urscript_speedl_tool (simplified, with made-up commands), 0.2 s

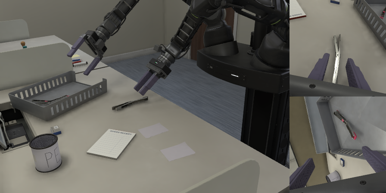R -299 354 1170, -54 56 -63, 37 83 42, 110. L -43 458 1098, -68 64 -35, -45 0 89, 40. Camera 517, -2 41 91, 100 5 0

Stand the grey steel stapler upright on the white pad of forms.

right: speedl(in_tool([-0.002, -0.001, -0.001, 0.00, 0.00, 0.00]), a=5)
right: rq_move(0)
left: speedl(in_tool([-0.004, 0.005, 0.004, 0.02, -0.01, -0.05]), a=5)
left: rq_move(162)
